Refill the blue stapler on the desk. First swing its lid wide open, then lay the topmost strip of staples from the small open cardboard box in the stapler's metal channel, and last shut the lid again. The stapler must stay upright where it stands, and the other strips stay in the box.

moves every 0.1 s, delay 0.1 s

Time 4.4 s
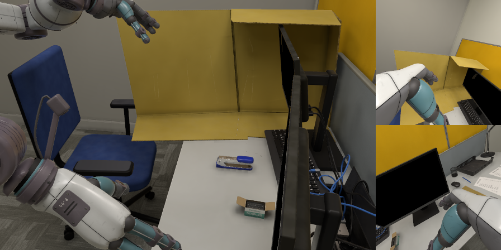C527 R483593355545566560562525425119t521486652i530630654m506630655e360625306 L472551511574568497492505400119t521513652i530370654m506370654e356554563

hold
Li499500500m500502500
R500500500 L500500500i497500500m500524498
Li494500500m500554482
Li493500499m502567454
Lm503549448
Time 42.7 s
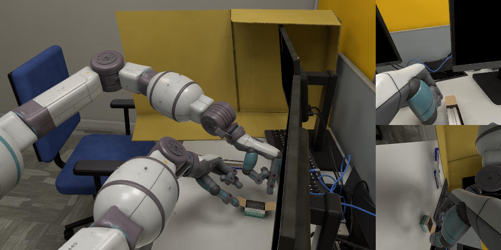C527 R535644435576561479526500597036t521519653i521597655m509554592e451600314 L561648445516588456402519503000t529446600i526441653m508446593e432590534

hold
hold
R504506502499500497500
R508513504498500494500t500503500i500498500
R512521505498499491500t500505500i500497500
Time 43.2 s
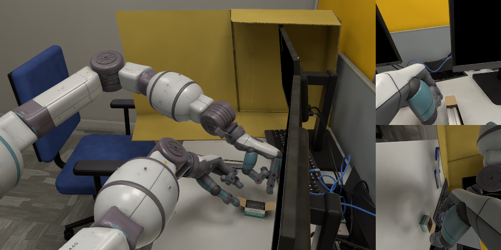C527 R536646436578558479526501597036t521520653i521597655m509554592e452602315 L561647445516588456402519503000t529446600i526441653m508446593e432590534

R514523504498499490500t501508499i501494499m500500498
R513523502498499491500t500501500i500499500m500500501e504520505
R510520502498500493500i500499500e503516505
R507515501499500495500t500497500i500501500e502513503
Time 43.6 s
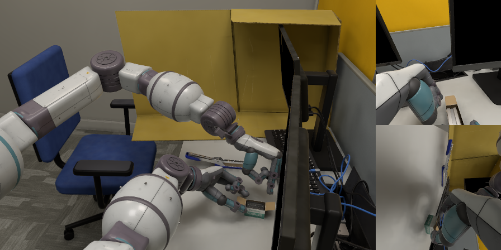C527 R542655437585547477525500597030t521524653i521594655m509554593e453609317 L561648445516588456402519503000t529446600i526441653m508446593e432590534

R504511500499500497500
R503505499
hold
R500500500
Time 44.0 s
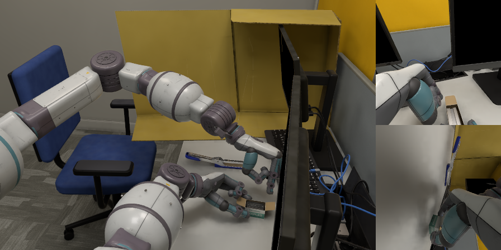C527 R543657437586546477525501597031t521523653i522593654m509554593e454612318 L561648445516588456402519503000t529446600i526441653m508446593e432590534

Rt500502500i500499500
Rt500505500i500496500
hold
Rt500504500i500496500
Rt500504500i500496500
hold
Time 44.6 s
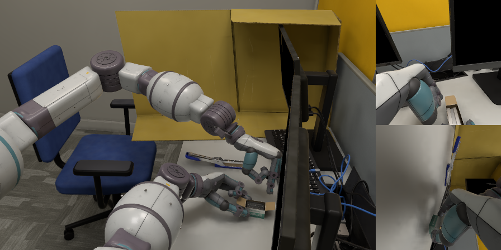C527 R543657437586546477525501597024t521527653i522589654m509554593e454612318 L561648445516588456402519503000t529446600i526441653m508446593e432590534

Rt500503500i501496500
Rt500503500i501496500
Rt500503500
Rt500501500i499500500
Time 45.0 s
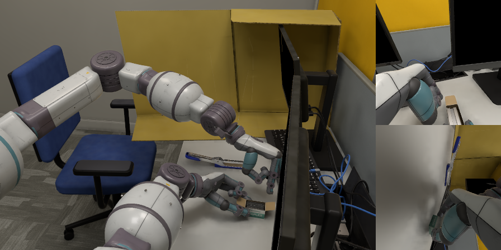C527 R543657437586546477525501597019t522531653i523586655m509554593e454612318 L561648445516588456402519503000t529446600i526441653m508446593e432590534

Rt500504499i500496499m500500497
Rt500506499i500494499m500499496
Ri501494499
Rt500506499i501493499m500500496
Rt500506499m500500496
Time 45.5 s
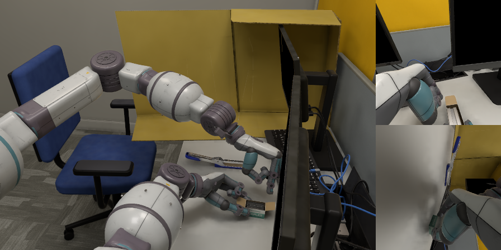C527 R543657437586546477525501597018t522532653i523585654m509554589e454612318 L561648445516588456402519503000t529446600i526441653m508446593e432590534

Rm500500496
Rm500500496
hold
Rt501507499m500500496 L497502498501500501500
